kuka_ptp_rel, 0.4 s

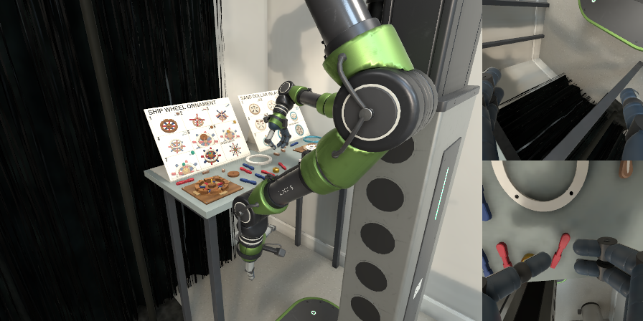R joints 13 -3 99 40 -103 84, 436 -234 873, 1 0 -100, -2 -100 0, 21, tips 0 -20 129, 12 19 131, -12 19 131. L joints 2 -40 91 1 -43 -72, 177 138 709, 34 -60 -72, -17 71 -68, 126, tips 0 75 145, 12 -74 147, -12 -74 147. Torso joints 731. Base. Camera -269 586 1225, 71 -62 -35, -67 -74 -4

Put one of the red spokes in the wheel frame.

R: PTP_REL {A1 0.49, A2 0.01, A3 -3.55, A4 -0.41, A5 2.65, A6 -2.27}
R: GRIP(21.5)
L: PTP_REL {A1 0.04, A2 0.00, A3 -0.01, A4 0.01, A5 0.01, A6 -0.05}
